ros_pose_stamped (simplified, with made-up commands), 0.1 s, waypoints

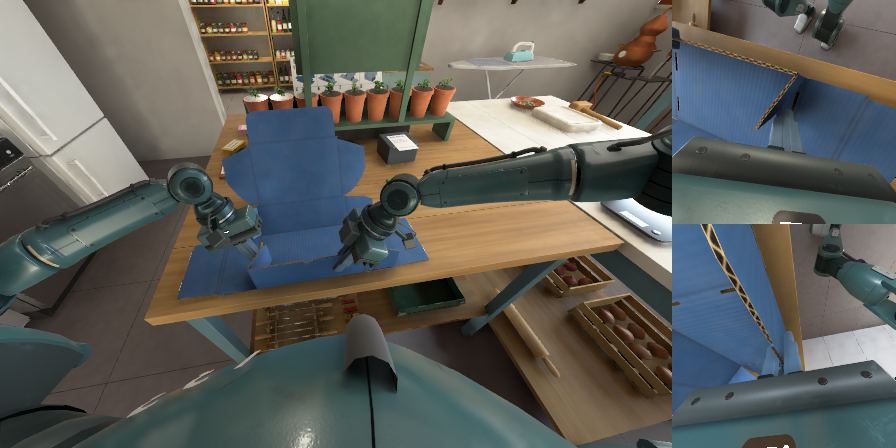R 389 32 54, -14 49 -86, -96 -28 -1, 3. L 392 220 45, -5 -34 -94, -31 90 -31, 0. Base. Head 6 46. Camera 110 8 471, 69 7 -72, 10 -99 0
right_pose: {position: {x: 0.3895, y: 0.0320, z: 0.0540}, orientation: {x: -0.772, y: 0.578, z: 0.210, w: 0.160}}
right_gripper: {position: 0.0026}
left_pose: {position: {x: 0.3923, y: 0.2199, z: 0.0450}, orientation: {x: 0.152, y: -0.973, z: 0.165, w: 0.051}}
left_gripper: {position: 0.0000}
base: {forward: 0.0000, left: 0.0000, turn_left: 0.000}
head: {pan: 0.105, tilt: 0.801}

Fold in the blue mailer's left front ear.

right_pose: {position: {x: 0.3889, y: 0.0320, z: 0.0534}, orientation: {x: -0.775, y: 0.577, z: 0.206, w: 0.155}}
right_gripper: {position: 0.0005}
left_pose: {position: {x: 0.3830, y: 0.1851, z: 0.0463}, orientation: {x: 0.147, y: -0.980, z: 0.093, w: 0.097}}
left_gripper: {position: 0.0003}
base: {forward: 0.0001, left: 0.0003, turn_left: 0.000}
head: {pan: 0.110, tilt: 0.800}
